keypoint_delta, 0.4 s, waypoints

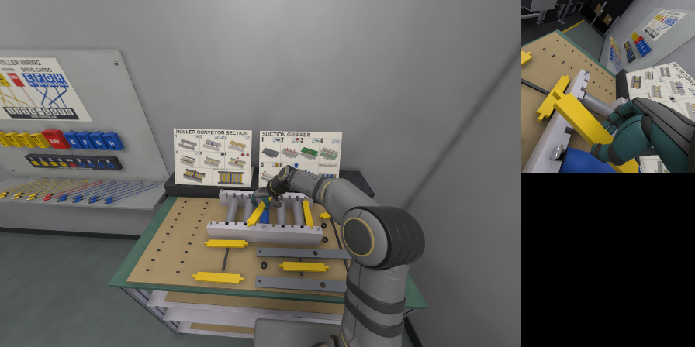R 0 535 484, 1 100 1, -88 0 47, 25, tips 13 20 104, 17 58 105, 4 58 105. Base. Camera 715, 0 60 80, 100 0 0

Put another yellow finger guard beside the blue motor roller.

R549520548487499513507499480t501517495i500489497m499495498 B500500500
